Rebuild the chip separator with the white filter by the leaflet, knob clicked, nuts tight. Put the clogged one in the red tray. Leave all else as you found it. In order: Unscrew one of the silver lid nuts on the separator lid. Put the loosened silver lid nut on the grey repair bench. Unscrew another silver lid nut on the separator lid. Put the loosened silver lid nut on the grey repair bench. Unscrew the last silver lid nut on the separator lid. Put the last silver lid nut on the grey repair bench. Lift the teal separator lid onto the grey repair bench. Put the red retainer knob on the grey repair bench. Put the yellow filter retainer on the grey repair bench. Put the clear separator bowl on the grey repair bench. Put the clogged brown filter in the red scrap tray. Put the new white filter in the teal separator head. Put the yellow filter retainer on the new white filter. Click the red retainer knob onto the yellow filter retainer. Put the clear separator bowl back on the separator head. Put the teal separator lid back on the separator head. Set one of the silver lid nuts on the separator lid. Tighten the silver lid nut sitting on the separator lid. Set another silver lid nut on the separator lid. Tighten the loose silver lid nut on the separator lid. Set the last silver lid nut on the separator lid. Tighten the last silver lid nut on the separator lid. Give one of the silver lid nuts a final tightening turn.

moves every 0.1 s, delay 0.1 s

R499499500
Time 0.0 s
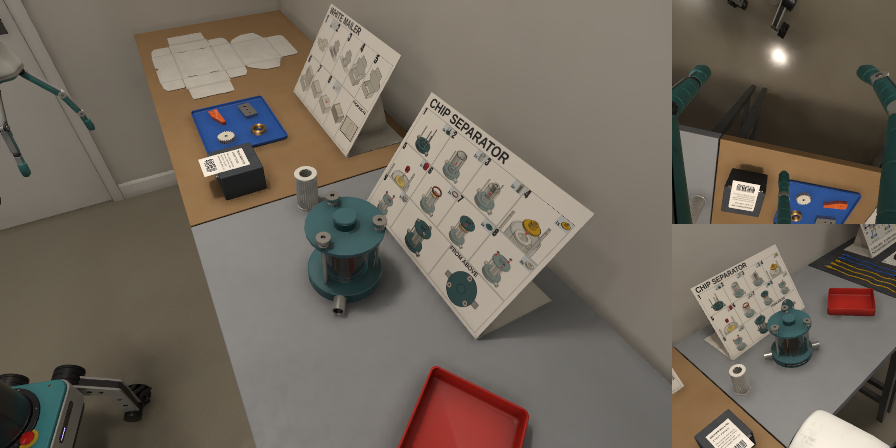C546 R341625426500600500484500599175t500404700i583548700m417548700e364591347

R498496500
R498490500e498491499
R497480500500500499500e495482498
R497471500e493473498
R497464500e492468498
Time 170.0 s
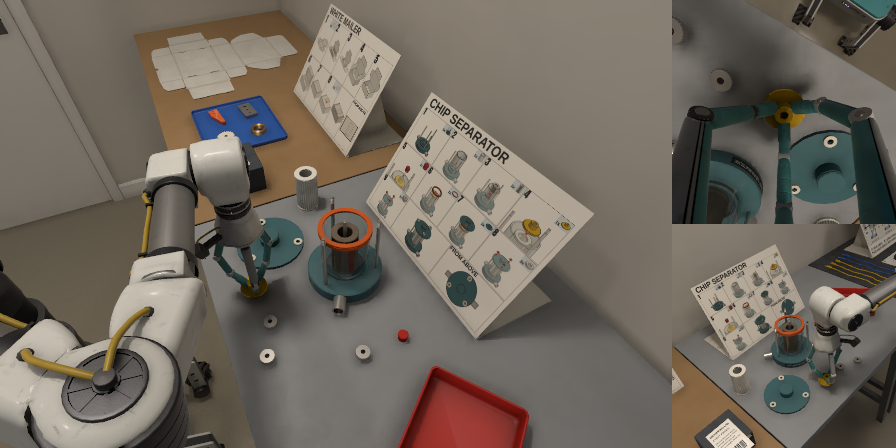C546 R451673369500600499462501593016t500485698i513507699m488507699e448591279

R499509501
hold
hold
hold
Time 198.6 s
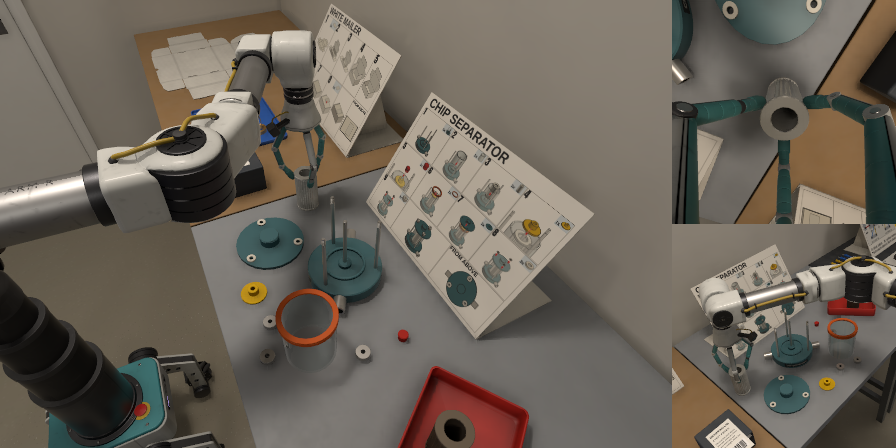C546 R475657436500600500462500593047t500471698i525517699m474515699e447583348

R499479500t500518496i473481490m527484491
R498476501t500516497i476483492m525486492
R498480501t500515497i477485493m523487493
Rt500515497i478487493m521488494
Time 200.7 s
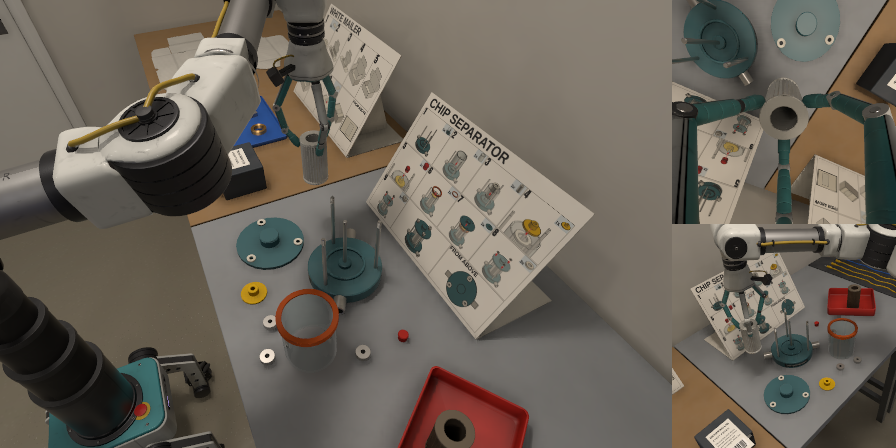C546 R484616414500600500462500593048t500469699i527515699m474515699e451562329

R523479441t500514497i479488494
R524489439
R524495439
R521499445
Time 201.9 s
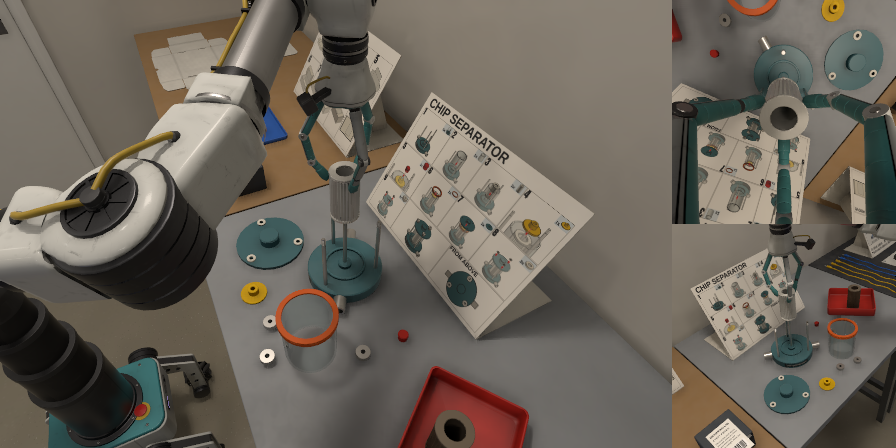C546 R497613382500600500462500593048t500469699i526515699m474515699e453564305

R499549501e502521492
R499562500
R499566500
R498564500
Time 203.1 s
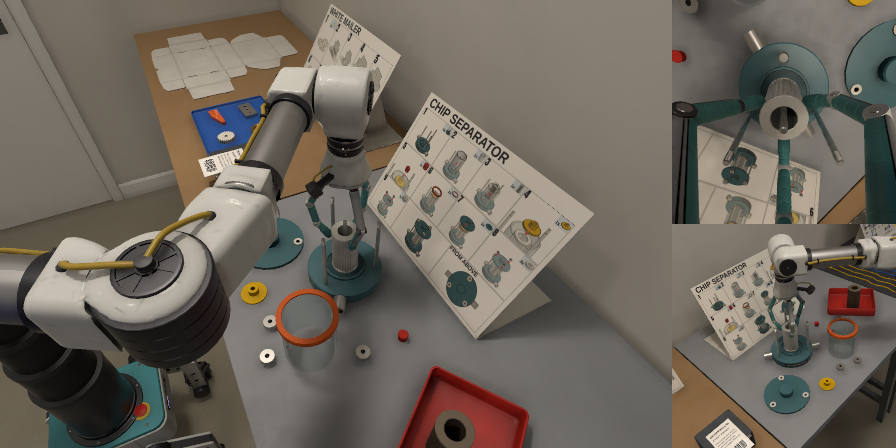C546 R497650382500600500462500593048t500469699i526515699m474515699e454581301

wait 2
Rt500507499i490494498m510495498
Rt500501500i500500501m500500501
Rt500499500i501500500m499500500
R498500501t500498500i501501500m499501500
Ri501501499m499501499
Rt500498500i502501500m498501500
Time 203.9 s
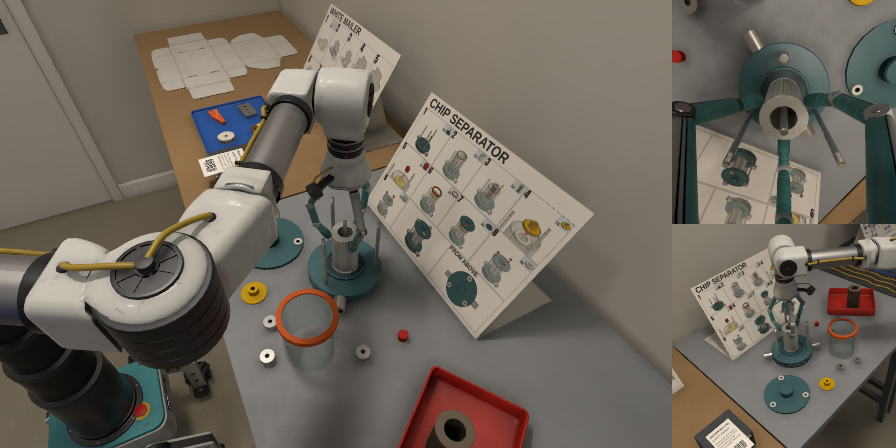C546 R497650382500600500462500593053t500466699i528517700m472516699e454581301

Rt500491500i508504500m492505500
Ri508504500
Rm494504500
hold
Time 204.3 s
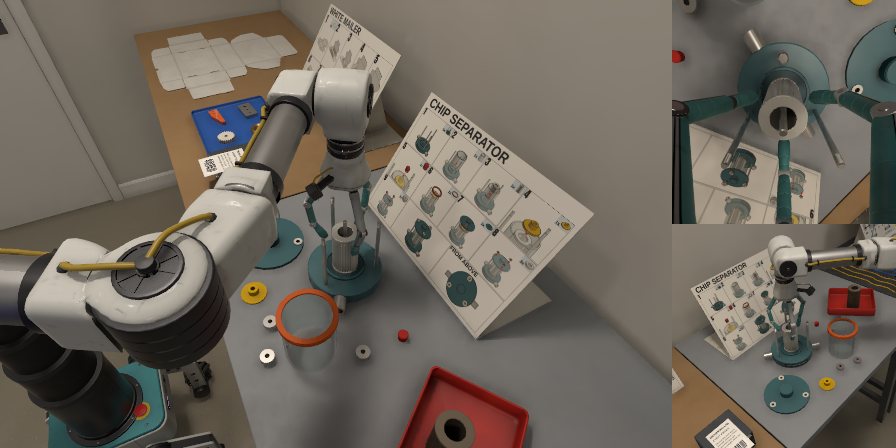C546 R497650383500600500462500593071t500458699i536521699m464521699e454581301

R499493500
R499484500e500491500
R499469500e500484500
R498454500e500477502
R487450497
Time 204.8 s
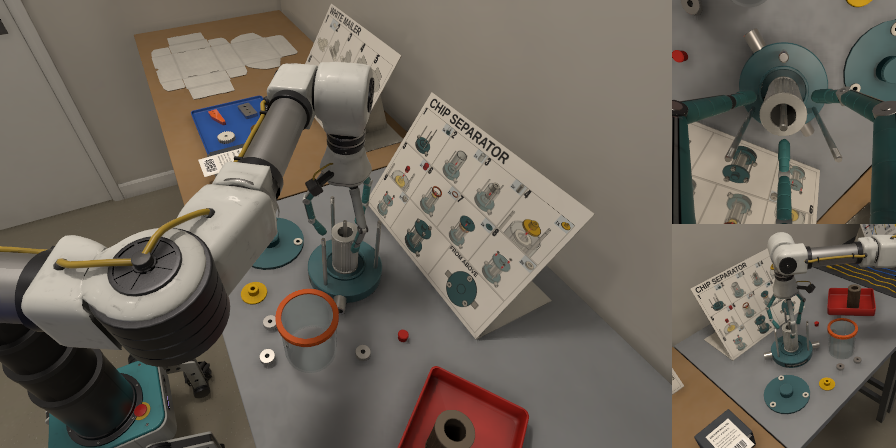C546 R497645382500600500462500593071t500458699i537521699m464521699e454577301

R467458493
R448473487
R436485483
R431495481e492499461
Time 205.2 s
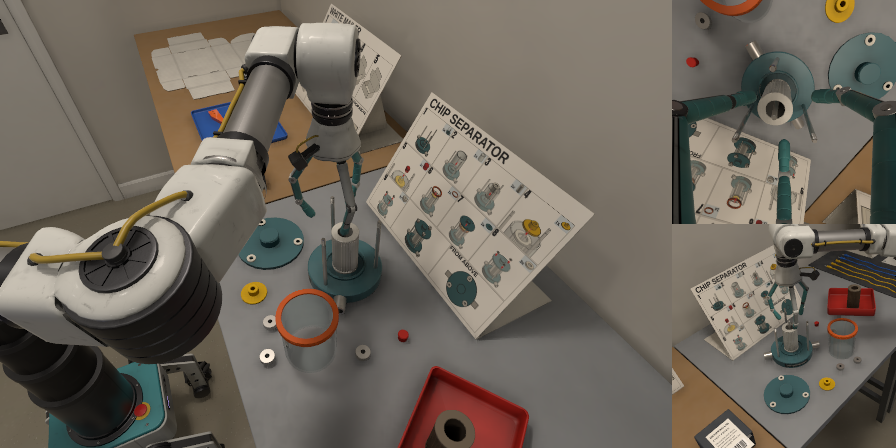C546 R485633379501600500462500593071t500458699i537521699m464521699e453573294

R430500481e491499463
R433512482
R440527484
R448544486
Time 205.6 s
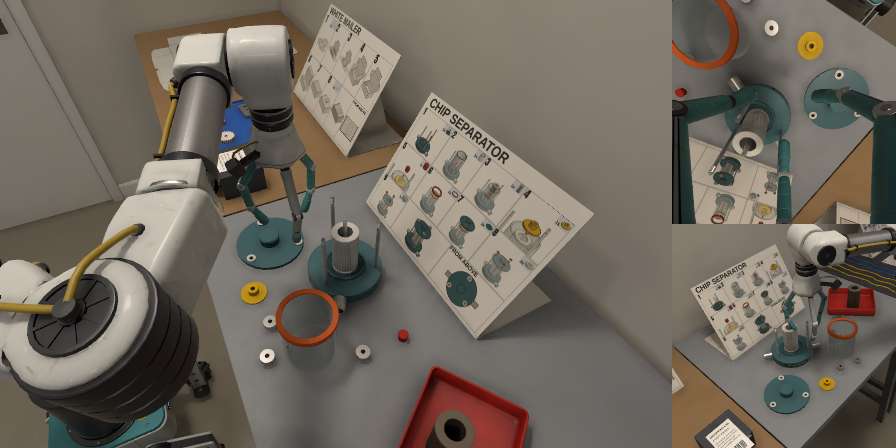C546 R467634374501600501462500593071t500457699i537521699m464521699e450574283

R455553488
R463558491
R473561493e496529489
R483559497e497528493
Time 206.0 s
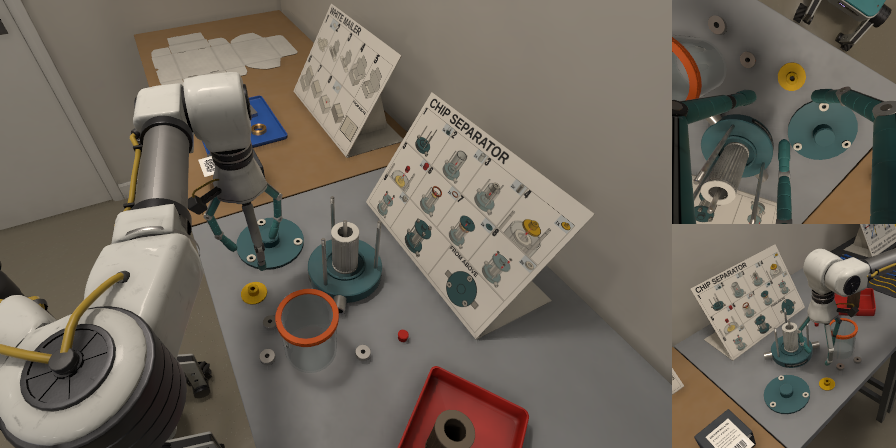C546 R454651370500600500462500593071t500457699i537521699m464521699e449582279

R491553499e498523497
R496538500e498517498
R497523500e498512498
hold
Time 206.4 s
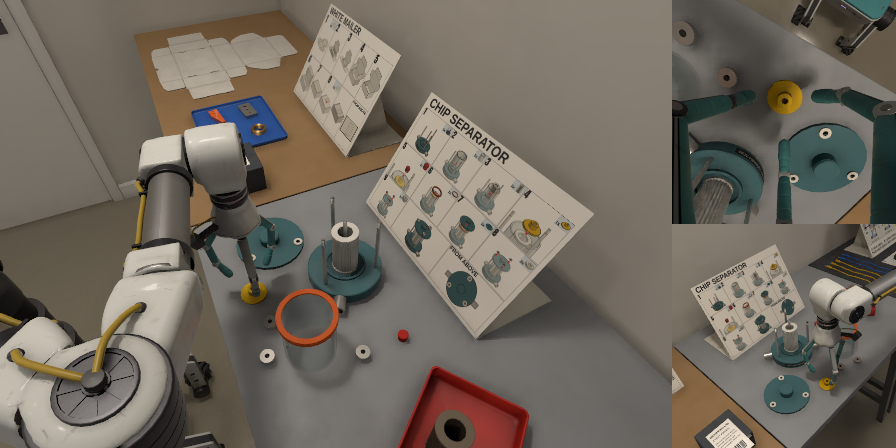C546 R451667370500600500462500593071t500457699i537521699m464521699e448588279

hold
hold
hold
R498507500t500502500i498499500m502499500
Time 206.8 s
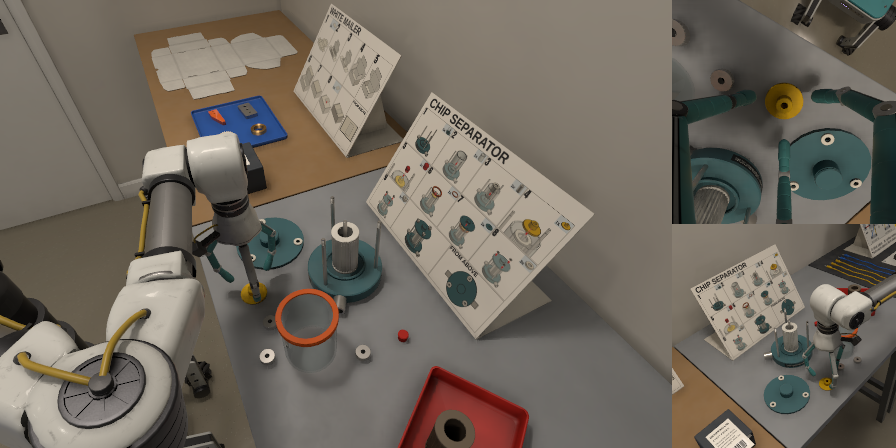C546 R451669370500600500462500593071t500457699i537521699m464521699e448589278

R498515499t500508500i493496500m507496500
R498520499t500511500i490494500m510494500
R498518500t500511500i490494500m510494500
R498512500t500511500i490494500m510494500
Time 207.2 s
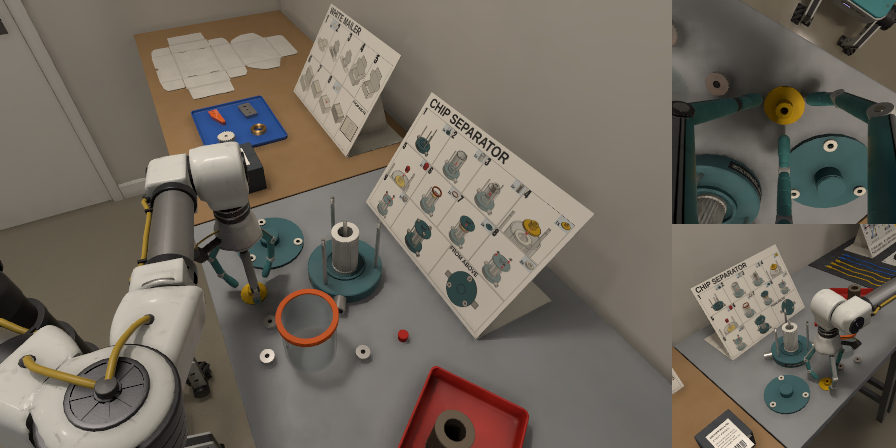C546 R451674369500600500462500593050t500468699i527516699m473516699e448592278

Rt500504500i494496499m506496499
Rt500518495i477487492m523487492
Rt500502500i498499500m501499500
Rt500510498i488494497m511494497
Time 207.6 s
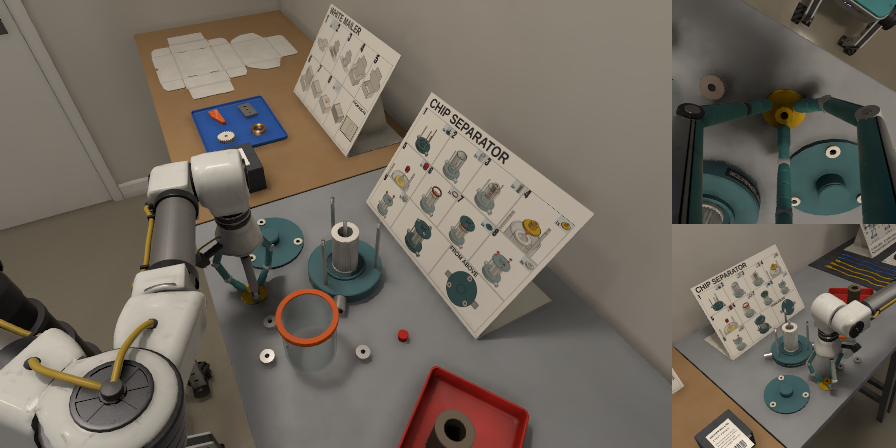C546 R450675369500600500462500593022t500480697i514508697m486508697e448593278

Rt500495503i508505504m491505504
Rt500497502i503502502m497502503
Rt500504499i494496498m505497499
Rt500524491i469482486m531482486
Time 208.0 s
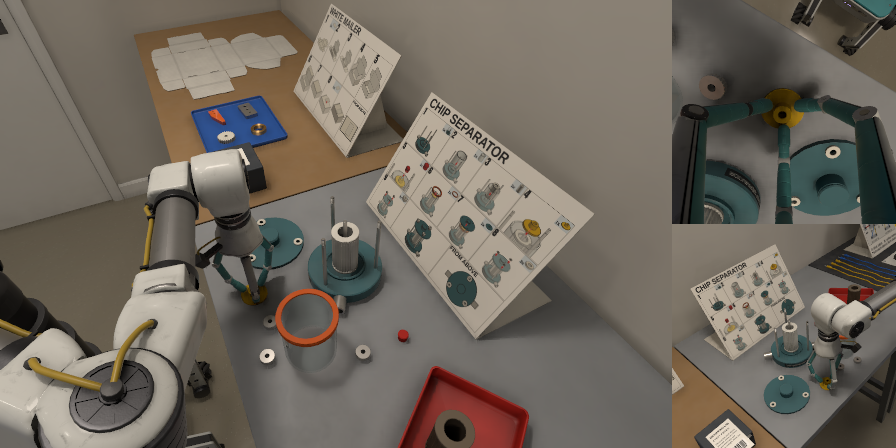C546 R450675369500600500462500593025t500479699i515509699m484509699e448593278

Rt500500501i500500501m500500501
Rt500506499i492495498m508495498
Rt500522492i473484487m528484487
Rt500538482i455473471m546473471
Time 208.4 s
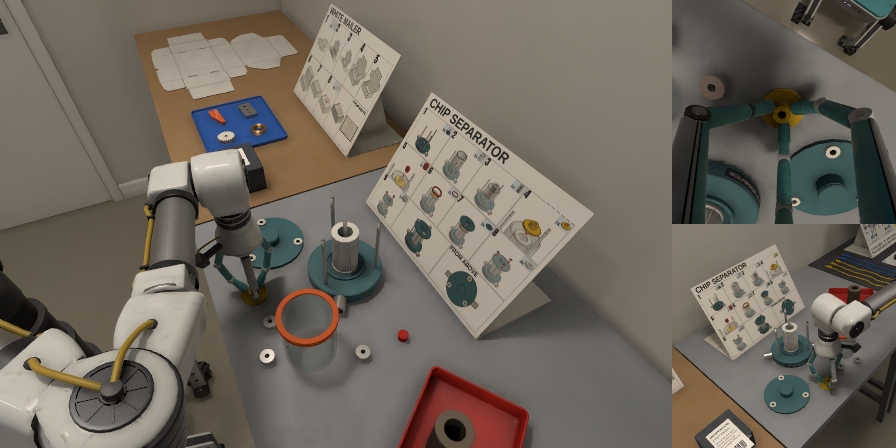C546 R450675369500600500462500593016t500483698i511507698m488507698e448593278

Rt500538482i454473470m546473470
R499498501t500536483i456472471m544472471
R499493501t500536483i456470470m545471470
R499487501t500537483m546470469
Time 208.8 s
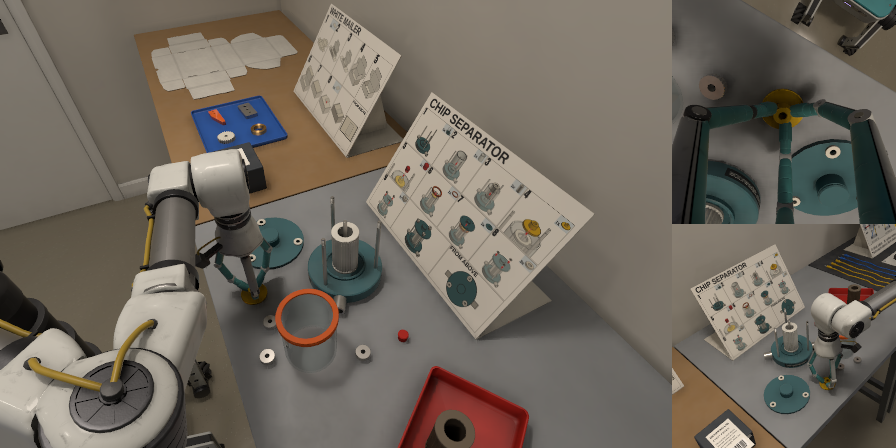C546 R450675369500600500462500593014t500485697i510508697m490508698e448593278

R499480501i455470469
R498476500
R499480500
R499487500
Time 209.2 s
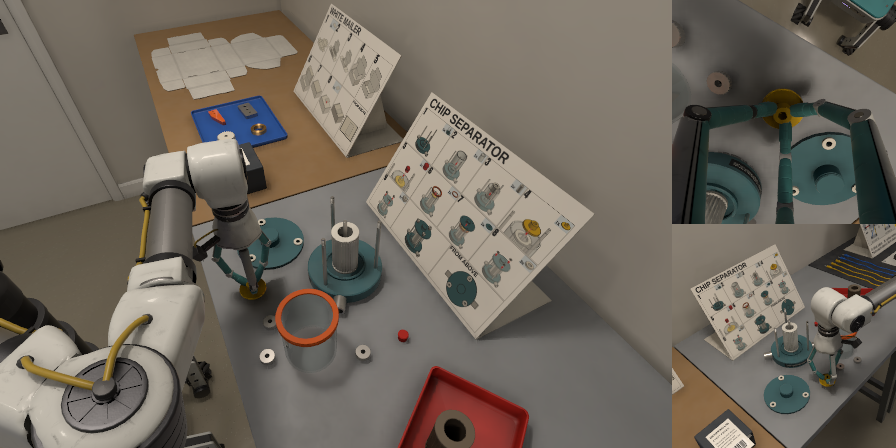C546 R450669369500600500462500593014t500485697i510508697m490508698e448590278

hold
hold
Ri456469469m545470469
hold
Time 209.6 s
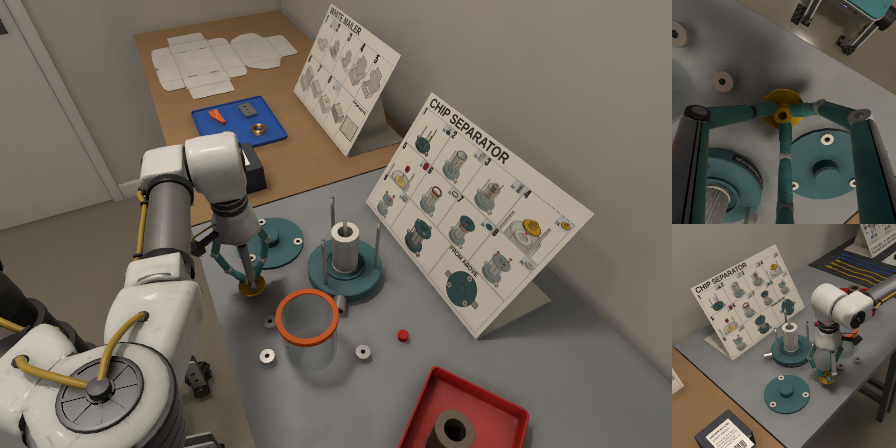C546 R451668369500600500462500593014t500485697i510508697m490508698e448589278

R498496501
R499481501
R499462501
R503443502i455469469m545469469e501471498
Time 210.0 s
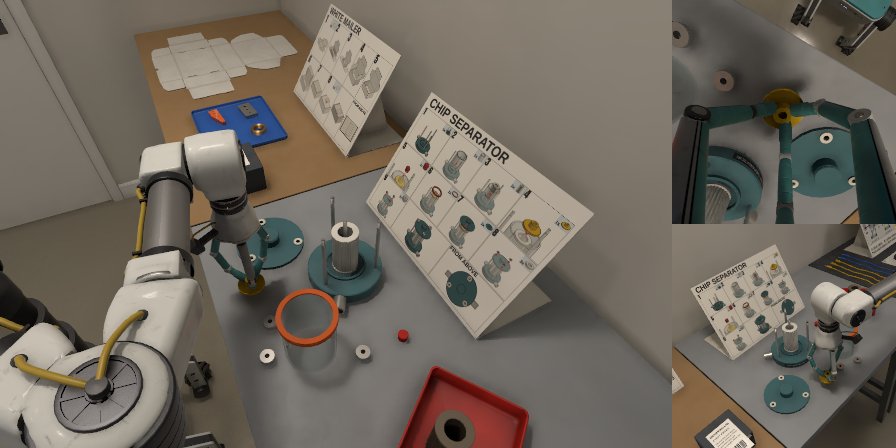C546 R451664369500600500462500593014t500485697i510507697m490508698e448588278

R508433503e502467502
R519430506e503466507
R529432510e504469512
R541439513e504472517
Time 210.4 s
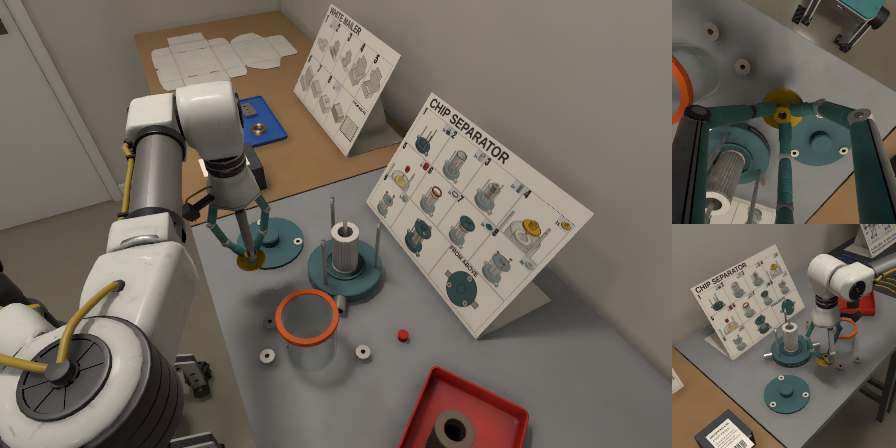C546 R457641371500600500462500593014t500484697i510507697m490507698e449577280

R550447516
R559463517
R565479519t500537483i456468469m544468469
R570490519
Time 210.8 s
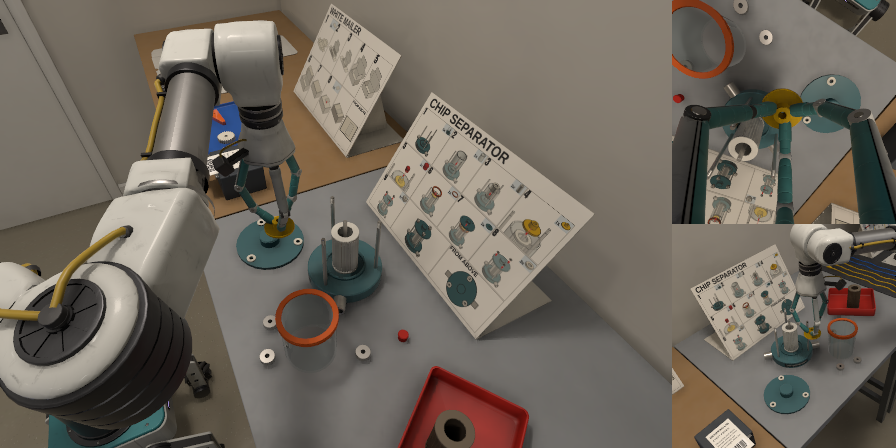C546 R473630376499600500462500593014t500484697i510507697m490507698e451571288

R569496519
R560501517e506498535
R547504513e504501528
R529504508e503501519
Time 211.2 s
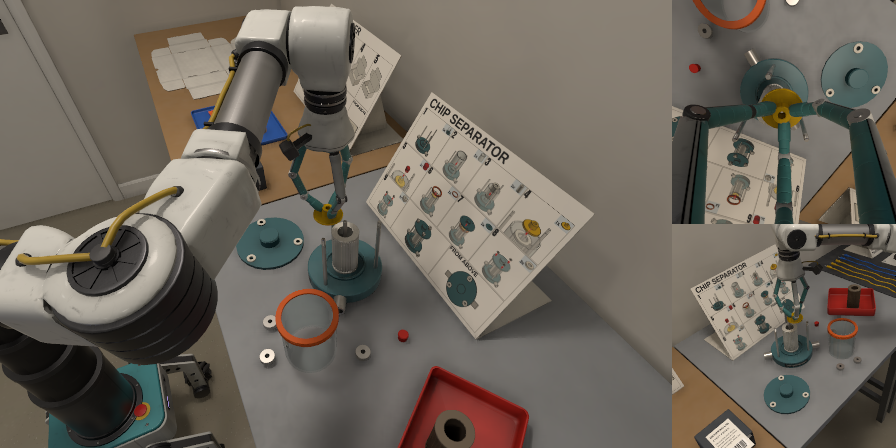C546 R493630381499600500462500593014t500484697i510507697m489506698e453571300

R515501504e501502508
hold
hold
hold
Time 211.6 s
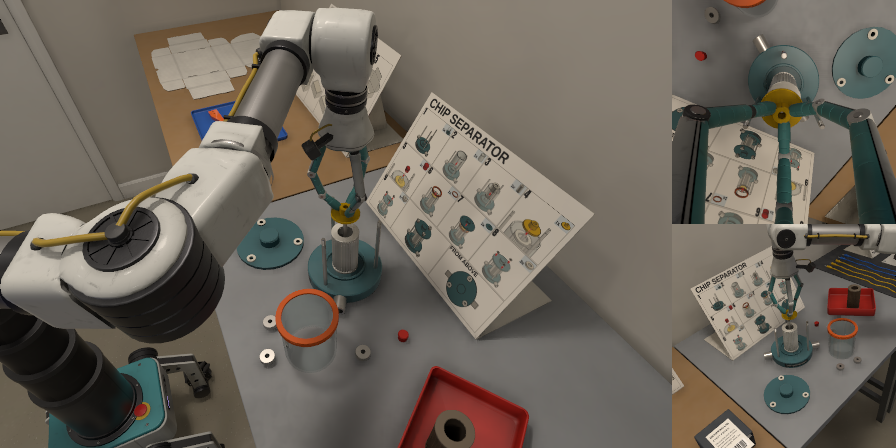C546 R497631382500600500462500593014t500484697i510507697m489506698e454571302

R498499501500500499500i457468470m545470469
R498499501
hold
R498501501
R498510502
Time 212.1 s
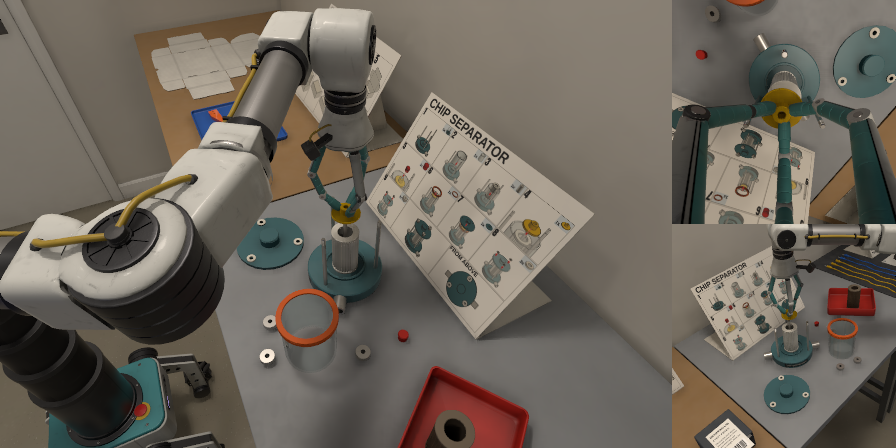C546 R497631382501600500462500593014t500484697i510506697m490506698e454571302

R497520503
R497526503
R498526503
R498521502
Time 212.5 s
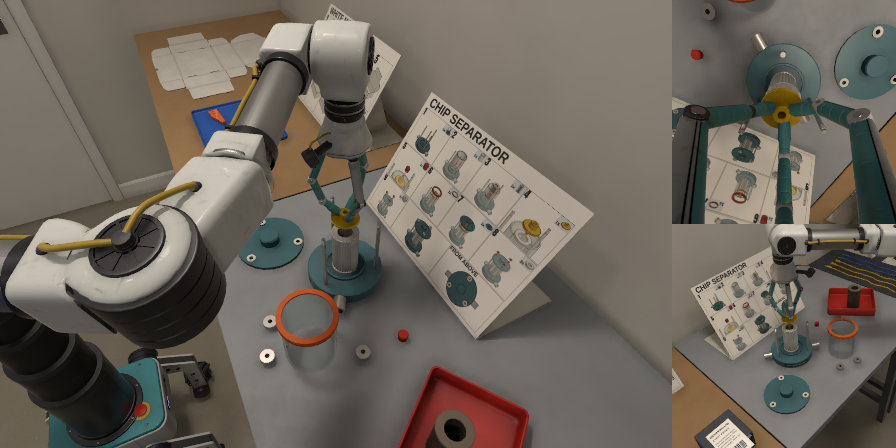C546 R497637383500600500462500593014t500484697i510506697m490506698e454575302

R498516501i457468469m544470469
R498511501500500500500
R499508500
R499504500
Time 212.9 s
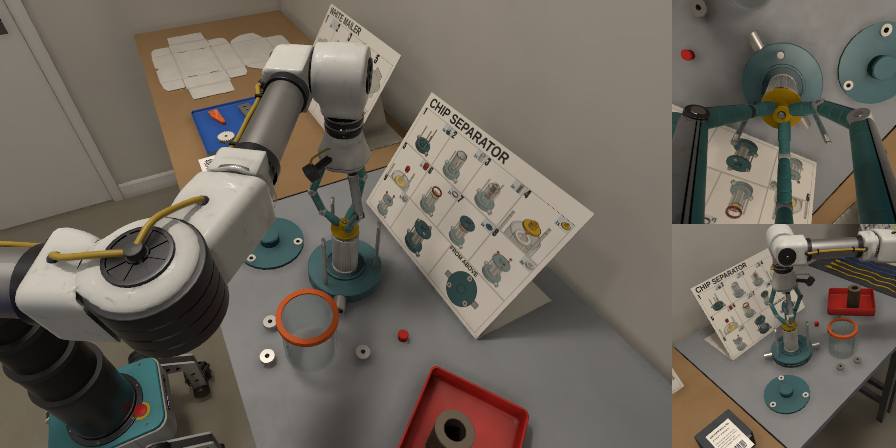C546 R497642383500600500462500593014t500483697i510506697m490506697e454577302

R499502500
hold
Ri457468469m543470470
hold
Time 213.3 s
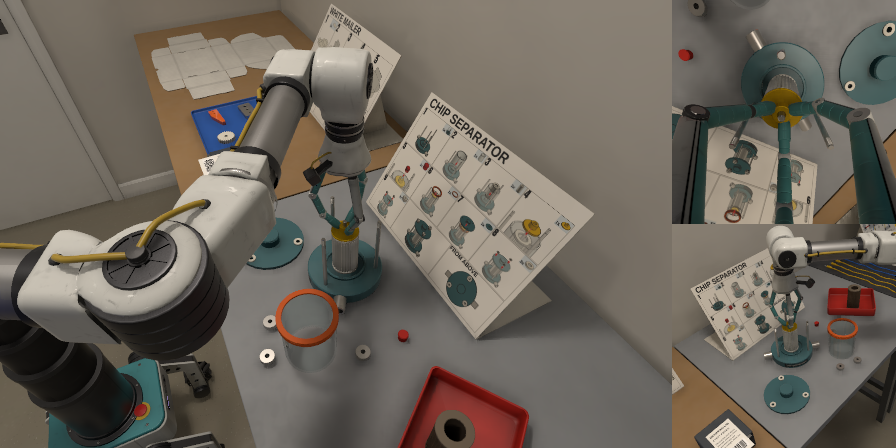C546 R497643383500600500462500593017t500481698i511506698m489507698e454578301

hold
Rt500520493i477482488m523483488
Rt500501500i500500501m500500501
Rt500499500i501500500m499500500
Rt500499500i501501500m499501500
Rt500499499i501501499m499501499
Rt500499500i501501500
R498499501t500499500
hold
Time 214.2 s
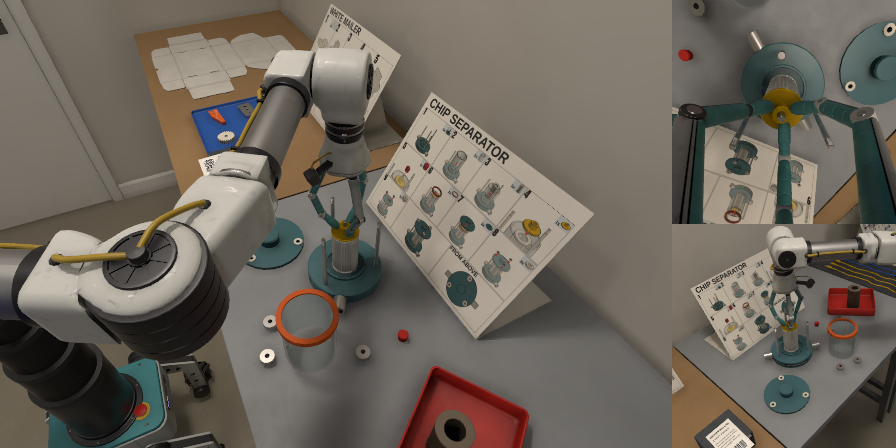C546 R497644383500600500462500593021t500479698i513508698m487508697e454578301

R498494501
R498485501i503501500m497502500
R500473498t500500501i505502501m495503501e499485499
R504461493i505503501m495503501
R512461481t500499501m496502501
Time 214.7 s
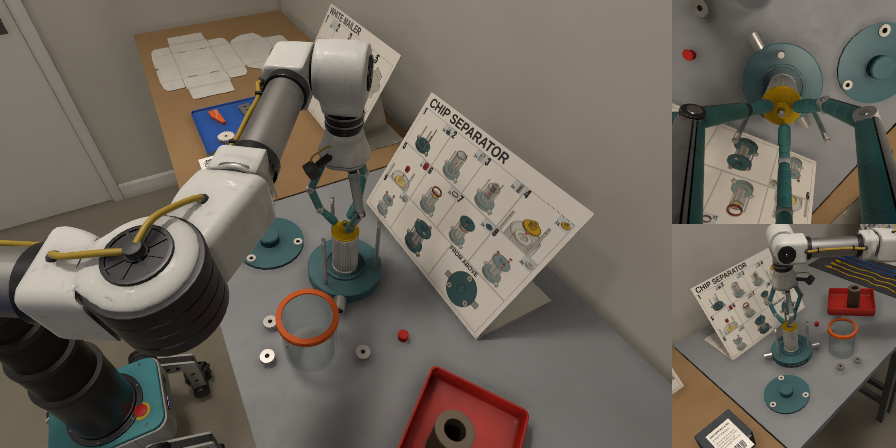C546 R498636382500600500462500593028t500479698i518510699m482511698e454574301

R522471465t500498501i502502501m497501501
R531485452i502501501
R536494445
R537501443
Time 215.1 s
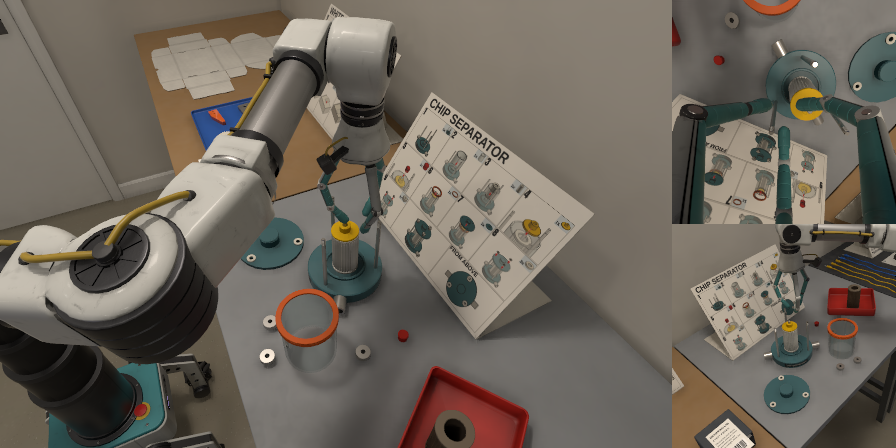C546 R506631370500600500462500593033t500477699i520512700m480511699e453572295

R536507444t500499500e496503478
R533520449
R529534455
R524548463
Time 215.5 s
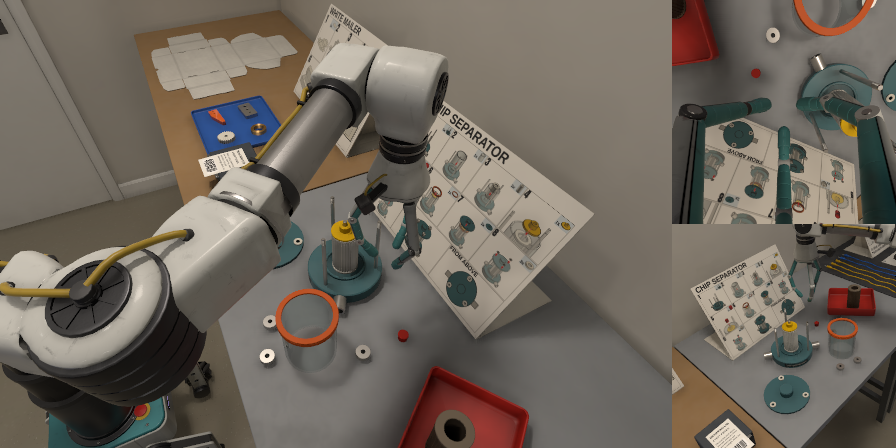C546 R517636353500600500462499592033t500476699i520512700m480511699e452574289

R520556468
R515560476
R509562483e500526498
R504559491
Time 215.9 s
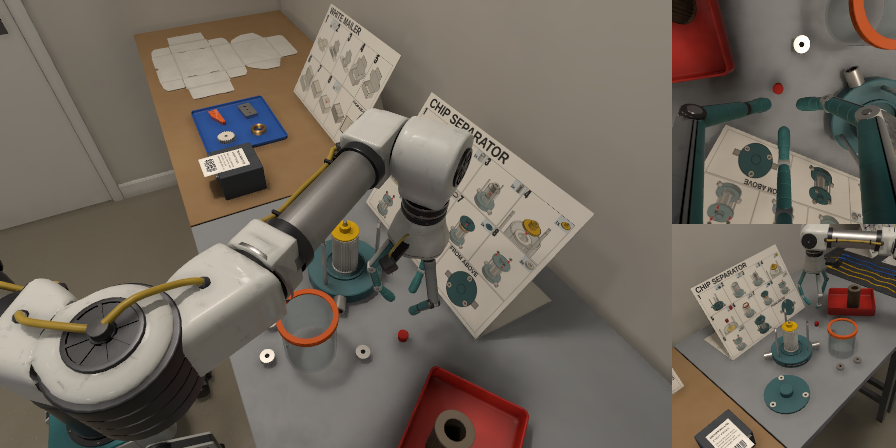C546 R523654344500600500462500593033t500476699i520512700m480511699e451582286

R501551496
R499537499
R499521500
hold
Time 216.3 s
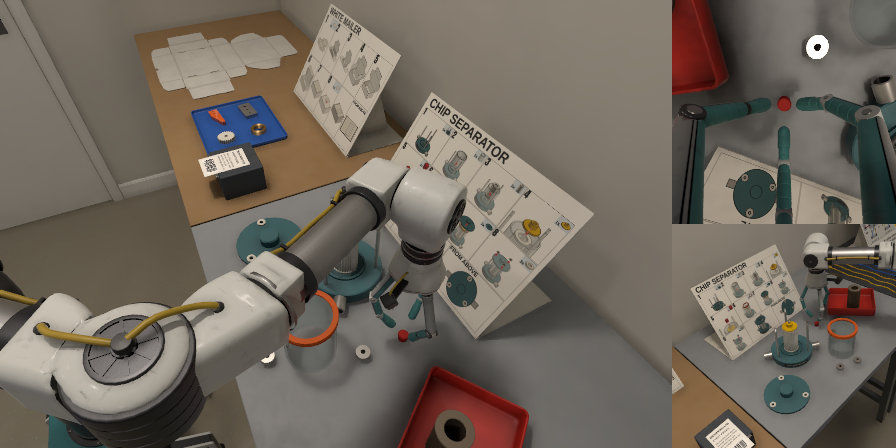C546 R524668343500600500462500592033t500476699i520512700m480511699e451588286

hold
hold
hold
hold
R498508501
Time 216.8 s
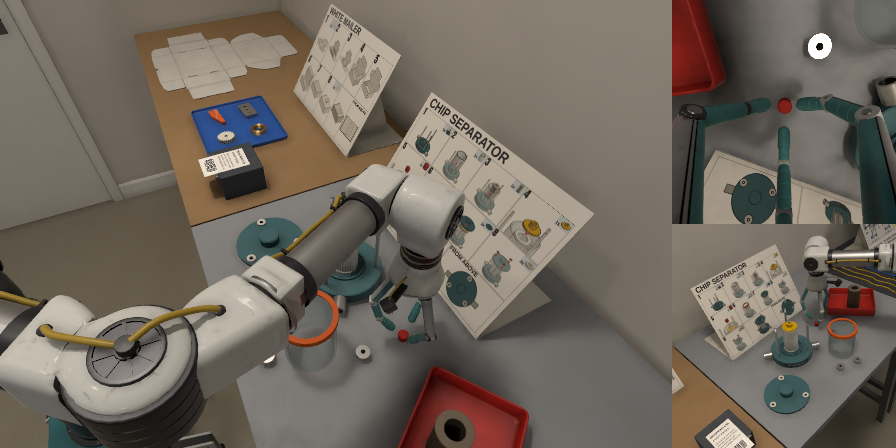C546 R524669343500600500462500593033t500476699i520512700m480511699e451588286

R498517501
R498521501
R499519501
hold
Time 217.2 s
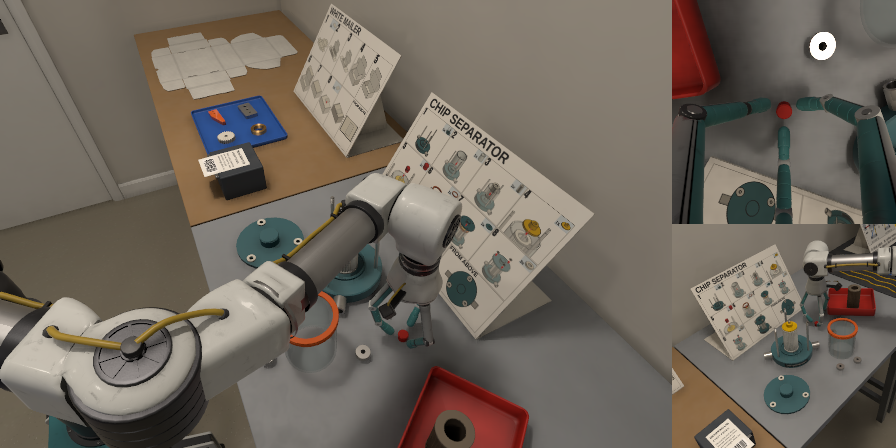C546 R524675343500600500462500592033t500476699i520512700m480511699e451591287

R498506501
hold
hold
hold
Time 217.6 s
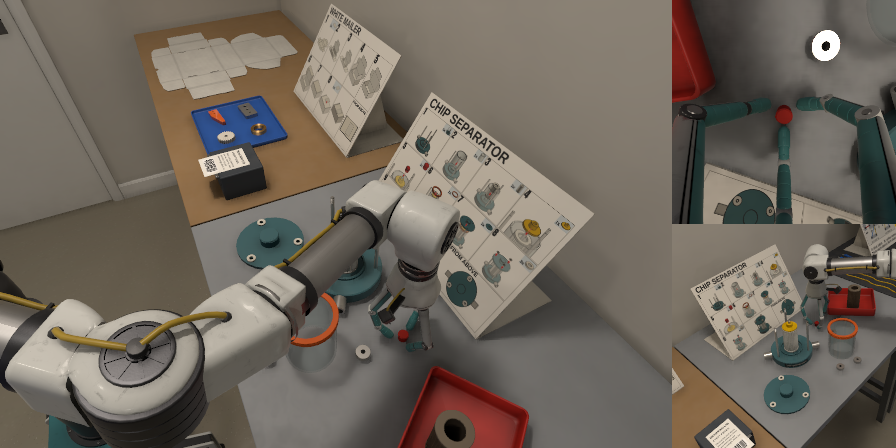C546 R524677344500600500462500593033t500476699i520512700m480511699e451592287

hold
Rt500504500i495497500m503498500
hold
Rt500504500m503498500
Rt500504500i496498500m503498500
Rt500504500m503498500
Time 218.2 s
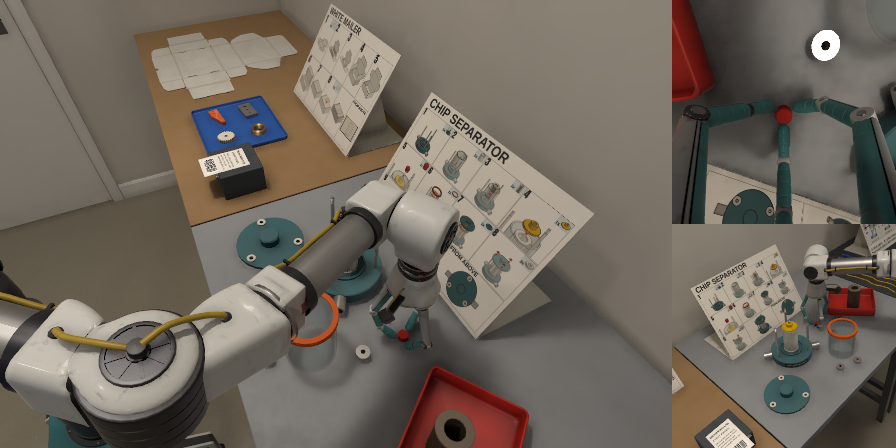C546 R524677344500600500462500592024t500481699i515509700m483509699e451592287

Rt500504500m503498500
Rt500504499i494496498m505497499
Rt500515495i480488492m519489493
Rt500524490i468482484m530483485
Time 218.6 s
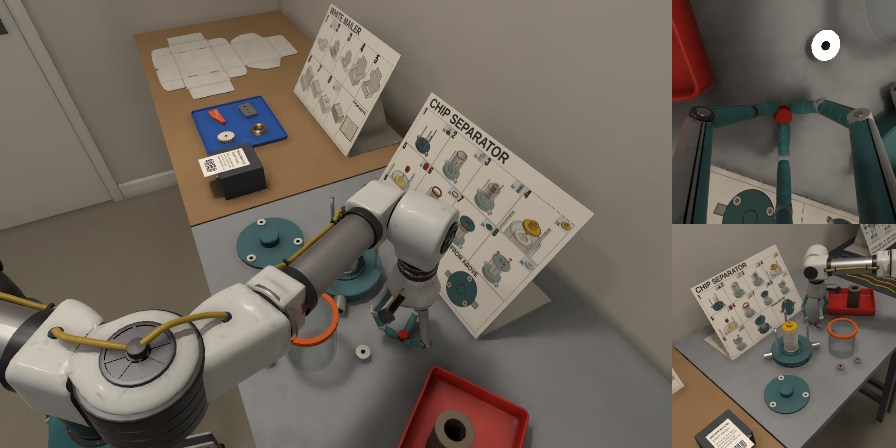C546 R524677344500600500462500593016t500485699i512507699m486507699e451592287

Rt500522491i472484486m528484486
R498495500t500517493i477487489m523488489
R498490500t500513495i480488490m520489491
R499483500t500512496i481488491m519489492
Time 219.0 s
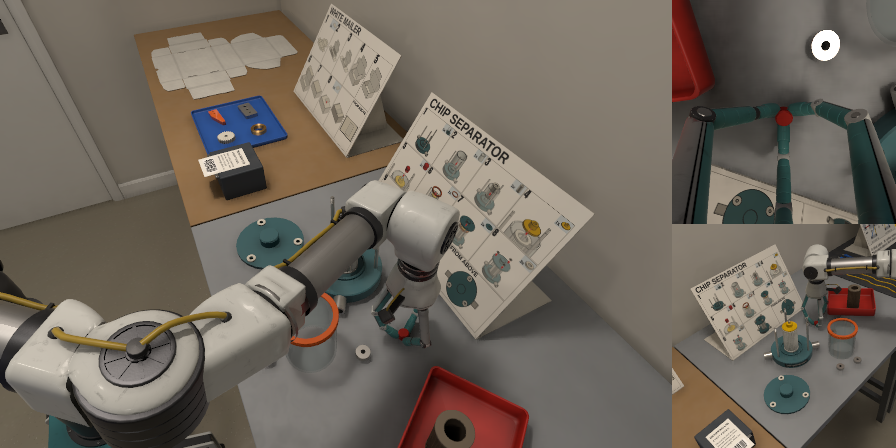C546 R524676344500600500462500592012t500488697i510506699m488507698e451591287

R499476500
R499477500t500514495i479488490m522488490
R498483500
Rm521489491
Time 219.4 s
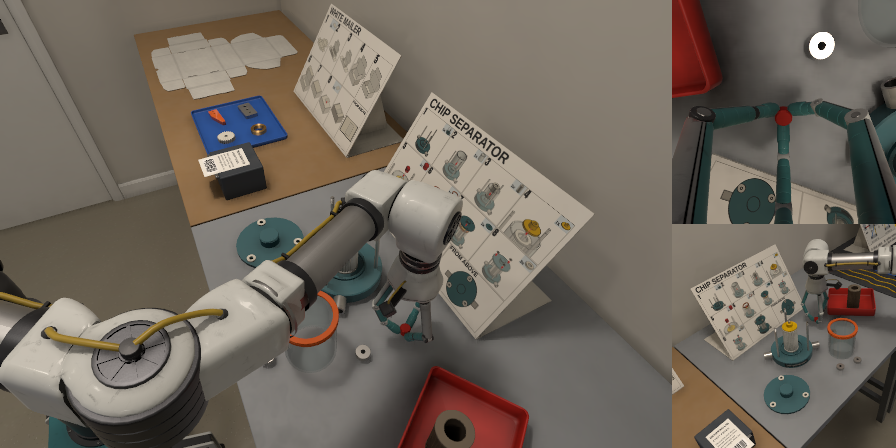C546 R524670343500600500462500593012t500487698i510506699m488506698e451589286

hold
hold
hold
R498481501i480489491e502491502
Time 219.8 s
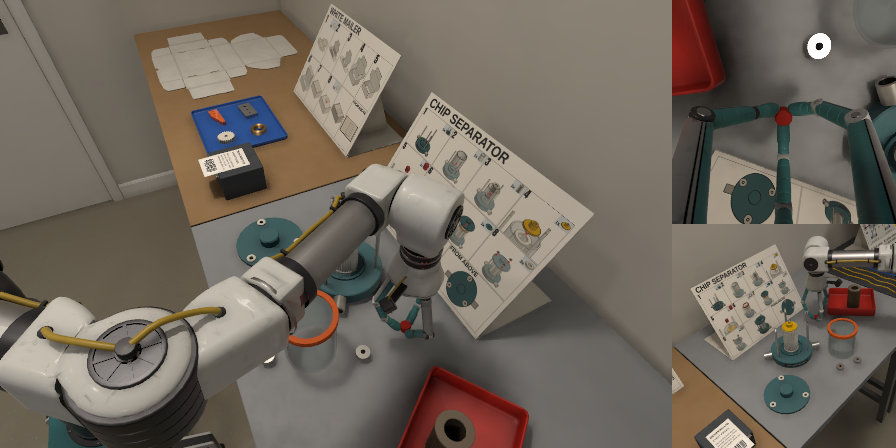C546 R524669343500600500462500593012t500488698i510506699m488506698e451589286

R497463502e502482500
R494444508
R489436514
R484433522
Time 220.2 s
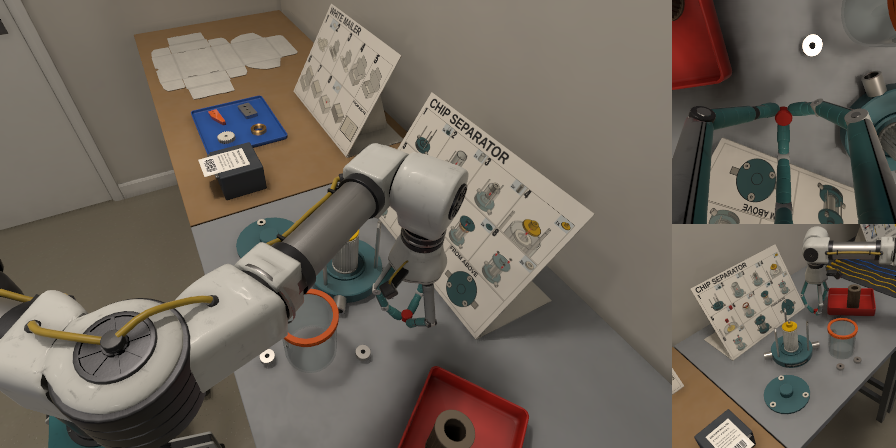C546 R523656345501600500462500593012t500488698i510506699m488506698e451582286

R479433528t500513496
R475438534
R471445540e503477517
R466460548e503481520
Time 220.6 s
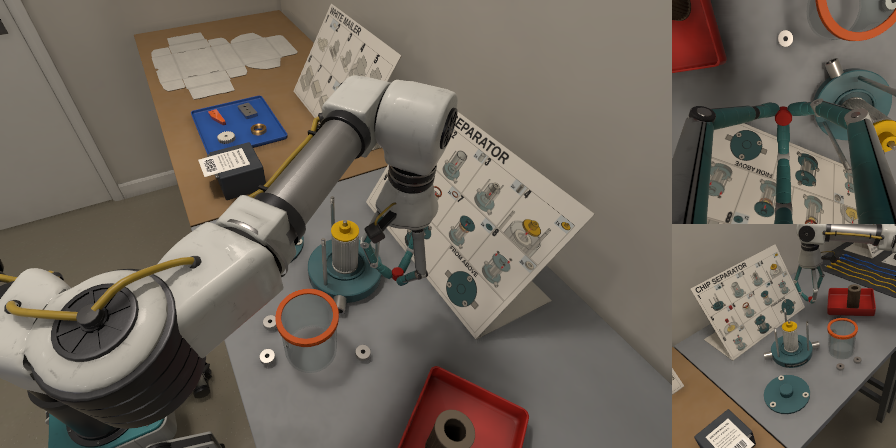C546 R516636355501600500462500593012t500487698i510506699m488506698e452575289

R461476555t500512496i481490492m520490492e504486524
R458488558
R458496558i482490492m519491492
R464502550
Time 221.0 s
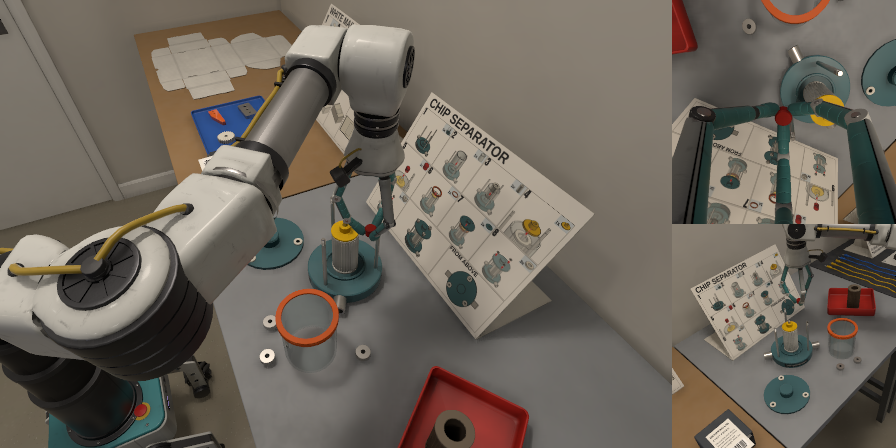C546 R503631374501600500462500593012t500487698i510506699m488507698e453571296

R471505539t500511496
R481505525
hold
Rt500513496i481490491m520489491
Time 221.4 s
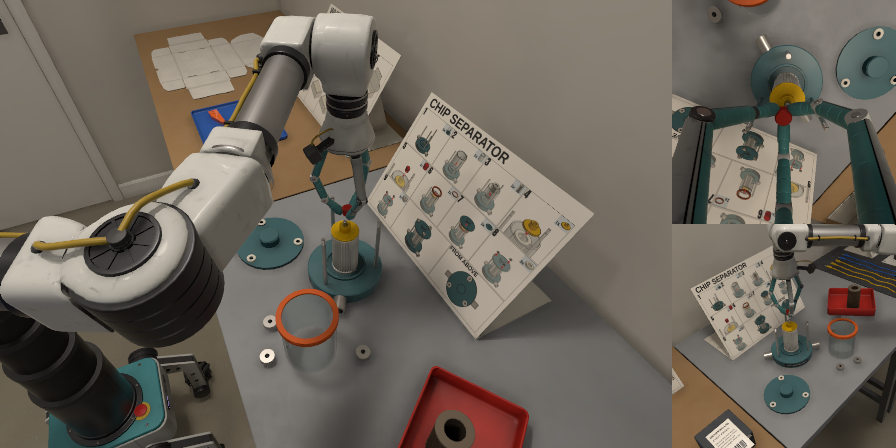C546 R497632382501600500462500593012t500487698i510506699m488507698e454572302

Ri480489491m521489491
hold
hold
R498506500i481490492m520489491
R498512500
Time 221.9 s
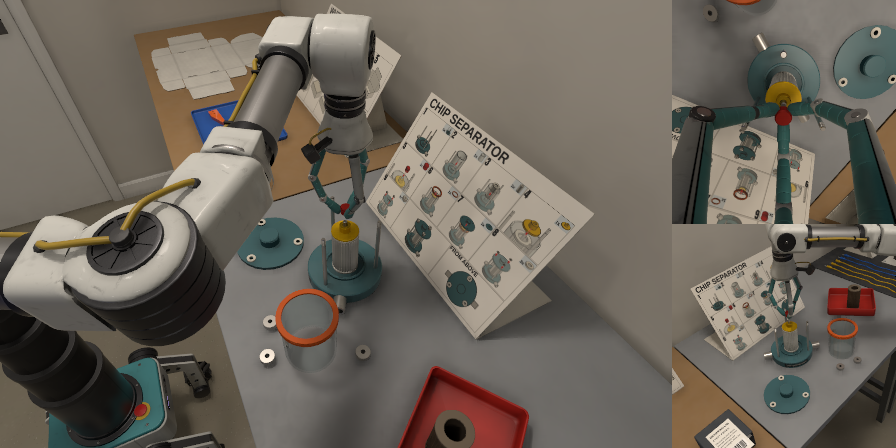C546 R497633382500600500462500593012t500487698i510506699m488506698e454573302

R498515499t500512496i482490492m519490491
R498513500
R498510500
R498507500t500513496i480490491m521489491
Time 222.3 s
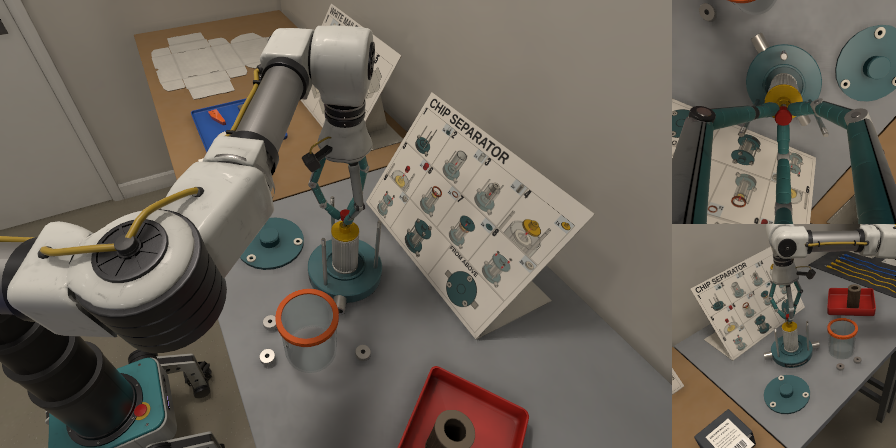C546 R497637382500600500462500592012t500487698i510506699m488506698e454575301

R498506500t500514495i479489490m522489490
R498505500
R498504501
R499504501t500515495i478488490m523488490
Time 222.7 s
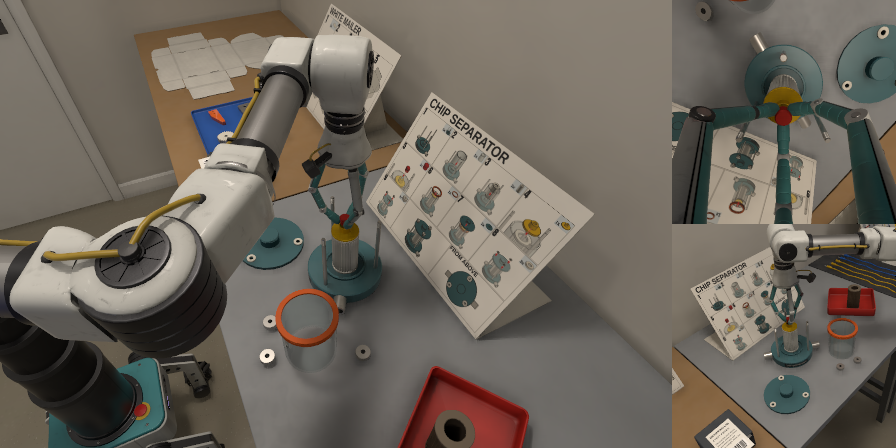C546 R497640382500600500462500593012t500487698i510506699m488506698e454576301

R499504501m524488489
R499504501i477488489
hold
Ri478488490m523488490
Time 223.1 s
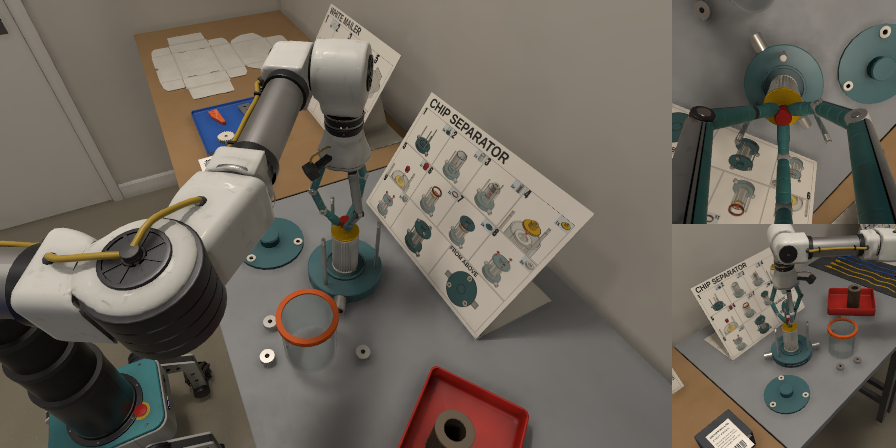C546 R497640382500600500462500593012t500487698i510505698m488506698e454577301

R498503500
Rt500516494i477488489m524487489
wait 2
R499499500t499517494i475487488m527486488
R499496500t499519493i473486487m528486486
Ri473485487m529485486
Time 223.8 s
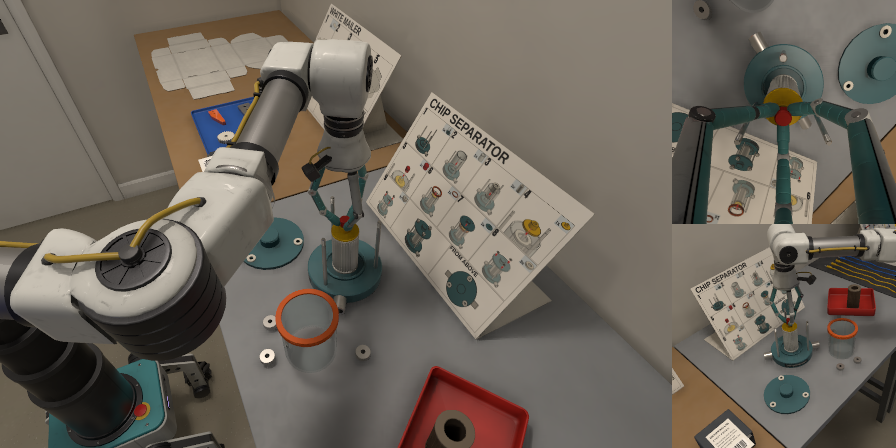C546 R497640382500600500462500592012t500487698i510506698m488506698e454577301

R498496501m528485486
hold
Rt499518494i474486488m527486487
hold
hold
